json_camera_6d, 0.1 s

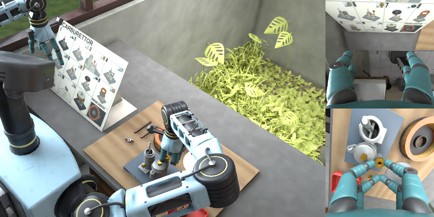R 32 167 1206, -2 68 73, 38 -67 64, 16, tips 18 -16 130, 19 16 131, -19 6 127, -19 -6 127. L -425 -192 1306, -4 73 69, 73 49 -48, 112, tips 19 66 131, 19 -66 131, -19 -66 131, -19 66 131. Base. Camera 1054, 4 -72 -69
{"right": {"position": [0.032, 0.167, 1.206], "rotation": [-0.926, -0.289, 0.243, 0.377, -0.671, 0.639], "gripper": 0.016, "thumb": [0.018, -0.016, 0.130], "index": [0.019, 0.016, 0.131], "middle": [-0.019, 0.006, 0.127], "ring": [-0.019, -0.006, 0.127]}, "left": {"position": [-0.425, -0.192, 1.306], "rotation": [0.686, -0.479, 0.548, 0.727, 0.495, -0.477], "gripper": 0.112, "thumb": [0.019, 0.066, 0.131], "index": [0.019, -0.066, 0.131], "middle": [-0.019, -0.066, 0.131], "ring": [-0.019, 0.066, 0.131]}, "base": [0.000, 0.000, 0.000]}

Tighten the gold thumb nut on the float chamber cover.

{"right": {"position": [0.024, 0.173, 1.200], "rotation": [-0.513, -0.612, 0.601, 0.858, -0.376, 0.350], "gripper": 0.001, "thumb": [0.018, -0.004, 0.126], "index": [0.019, -0.004, 0.123], "middle": [-0.019, -0.004, 0.123], "ring": [-0.019, 0.004, 0.123]}, "left": {"position": [-0.425, -0.192, 1.305], "rotation": [0.686, -0.480, 0.547, 0.727, 0.495, -0.476], "gripper": 0.112, "thumb": [0.019, 0.066, 0.131], "index": [0.019, -0.066, 0.131], "middle": [-0.019, -0.066, 0.131], "ring": [-0.019, 0.066, 0.131]}, "base": [0.000, 0.000, 0.000]}
